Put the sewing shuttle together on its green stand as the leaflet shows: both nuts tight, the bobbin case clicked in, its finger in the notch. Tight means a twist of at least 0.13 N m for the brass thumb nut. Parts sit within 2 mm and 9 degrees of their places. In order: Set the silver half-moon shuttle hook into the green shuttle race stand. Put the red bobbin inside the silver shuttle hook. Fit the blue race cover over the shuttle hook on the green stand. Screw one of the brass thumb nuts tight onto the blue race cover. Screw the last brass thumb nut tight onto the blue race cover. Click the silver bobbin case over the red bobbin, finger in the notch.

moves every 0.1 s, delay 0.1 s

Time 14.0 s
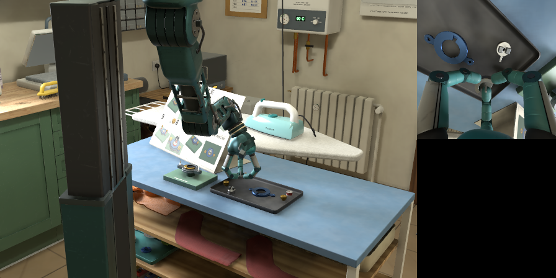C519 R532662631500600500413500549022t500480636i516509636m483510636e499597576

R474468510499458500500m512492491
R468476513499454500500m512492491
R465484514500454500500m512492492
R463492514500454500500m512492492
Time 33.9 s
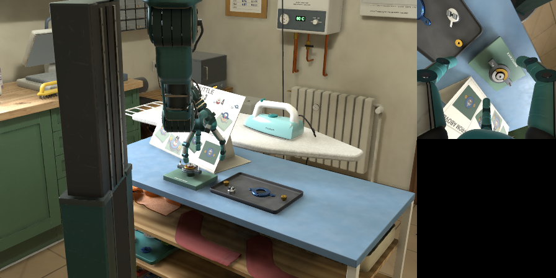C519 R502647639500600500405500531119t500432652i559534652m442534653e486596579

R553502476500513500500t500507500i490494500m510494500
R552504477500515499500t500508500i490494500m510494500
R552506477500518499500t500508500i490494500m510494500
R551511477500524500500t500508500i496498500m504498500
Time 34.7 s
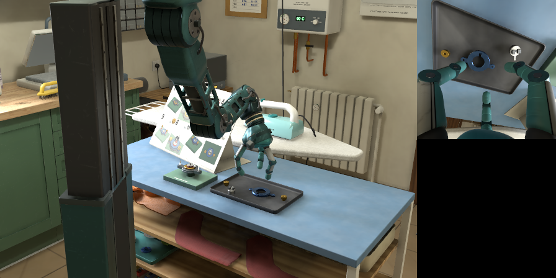C519 R546656619500600501443499582077t500451653i540523653m460523653e508596574

R504517496500507499500i499499500m501499500
R500509499500502499500t500505500
R500503500t500501500i501500500m501500500
Rt500503500i501501500m499500500
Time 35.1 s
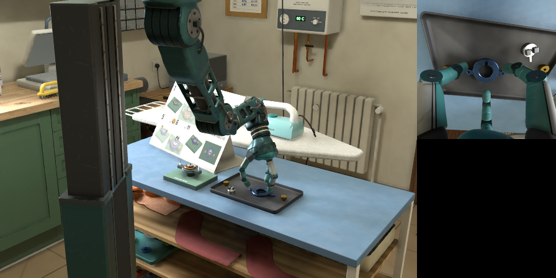C519 R548663617500600500452500588072t500453652i537522652m462522653e509595575

hold
hold
R501504500
R501509499
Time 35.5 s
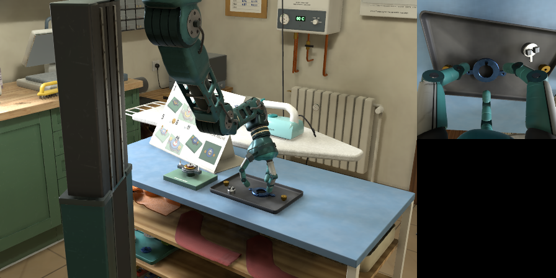C519 R548663617500600500452500588071t500455653i538522652m462522653e509595575

R501511499500501501500
R501511500
R500509500500500500500
R500506500
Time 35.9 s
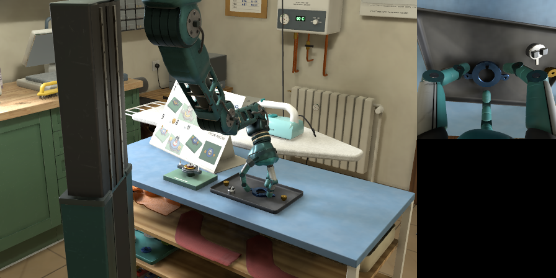C519 R549668617499600500452500588071t500455653i538522652m462522653e511594576

R500503500
hold
hold
Rt500503500i498499500m502499500
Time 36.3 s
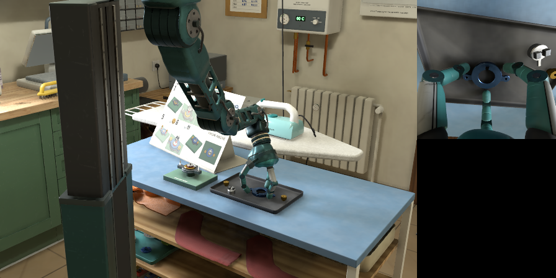C519 R549668617500600501452499588071t500455653i538522652m462522652e511594576

Rt500505500i496498500m504498500
Rt500505500
Rt500505500i496498500m504498500
Rt500505500i496498500m504498500
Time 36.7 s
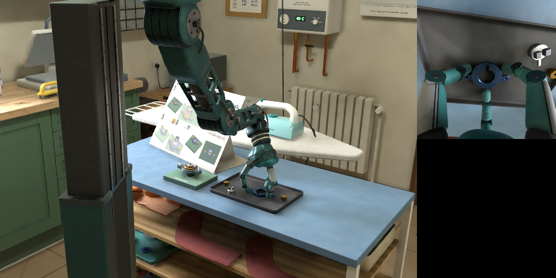C519 R549668617500600500452500588065t500460653i536521652m465520652e511594576

Rt500505500i496498500m504498500
Rt500505500i496498500m504498500
Rt500505500i496498500m504498500
Rt500500499i501500500m504498500
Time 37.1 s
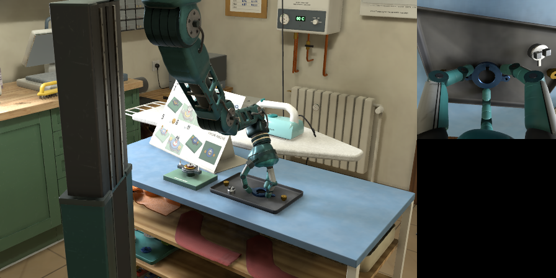C519 R549668617500600500452500588056t500464653i533519652m469518652e511594576

Rt500501499i499500500m501500500
Rt500507498i493496498m507496498
Rt500513497i485492496m513493496
Rt500516495i481489493m518490493
hold
Ri482489494
Rm516491494
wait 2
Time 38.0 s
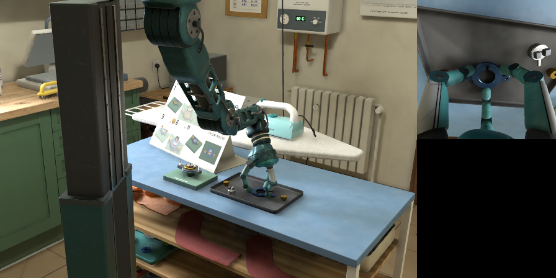C519 R549668617500600500452500588053t500466652i532518652m471517651e511594576

R500499500
R499495500499500500500
R499489502498502501500t500509498i488493497m510494497
R500479508497505501500t500508498i487493496m511493496
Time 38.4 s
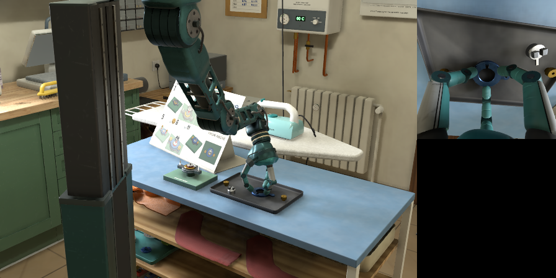C519 R548666618499600499453501588043t500472650i528516651m475514651e511593577

R502472518498510501500t500509498i486492495m512493495
R501470527499517501500t500509497i485491494m513492494
R498472535504528500500
R494477538508537498500
